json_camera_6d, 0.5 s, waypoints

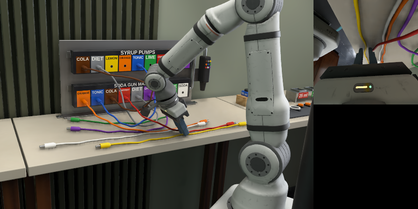R 92 90 1135, 41 78 47, -46 -27 85, 16. Base. Camera 421, 5 -96 -28
{"arm": {"position": [0.092, 0.090, 1.135], "rotation": [-0.789, 0.562, -0.246, -0.458, -0.272, 0.847], "gripper": 0.016}, "base": [0.000, 0.000, 0.000]}

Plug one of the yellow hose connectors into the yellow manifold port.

{"arm": {"position": [0.158, 0.052, 1.157], "rotation": [-0.789, 0.563, -0.245, -0.457, -0.272, 0.847], "gripper": 0.023}, "base": [0.000, 0.000, 0.000]}
